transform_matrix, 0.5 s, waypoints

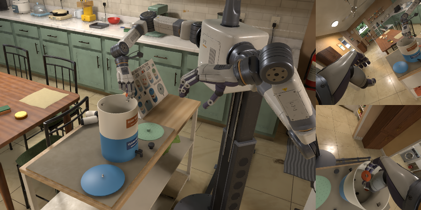R 451 -187 1147, 0 -1 -100, -4 100 -1, 32, tips 15 23 124, 24 71 126, 6 70 126, -10 40 64, -21 39 58. L 395 429 1432, 30 -28 -91, -66 63 -41, 50, tips 15 -14 125, 21 -79 125, 4 -79 125, -13 -80 121, -27 -82 110. Base. Camera 707 1023 1776, -28 -83 -49, -95 31 3
right matrix: -0.999 -0.040 -0.002 0.451 -0.040 0.999 -0.006 -0.187 0.002 -0.006 -1.000 1.147; gripper: 0.032; thumb: 0.015 0.023 0.124; index: 0.024 0.071 0.126; middle: 0.006 0.070 0.126; ring: -0.010 0.040 0.064; little: -0.021 0.039 0.058
left matrix: -0.690 -0.660 0.298 0.395 -0.724 0.630 -0.280 0.429 -0.003 -0.409 -0.912 1.432; gripper: 0.050; thumb: 0.015 -0.014 0.125; index: 0.021 -0.079 0.125; middle: 0.004 -0.079 0.125; ring: -0.013 -0.080 0.121; little: -0.027 -0.082 0.110
base: 0.000 0.000 0.000

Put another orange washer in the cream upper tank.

right matrix: -0.983 -0.185 0.004 0.460 -0.185 0.983 0.000 -0.167 -0.004 -0.001 -1.000 1.142; gripper: 0.016; thumb: 0.016 0.030 0.123; index: 0.023 0.067 0.125; middle: 0.006 0.067 0.125; ring: -0.010 0.040 0.061; little: -0.021 0.039 0.057
left matrix: -0.690 -0.659 0.299 0.394 -0.724 0.630 -0.282 0.429 -0.002 -0.410 -0.912 1.432; ring: -0.013 -0.080 0.122
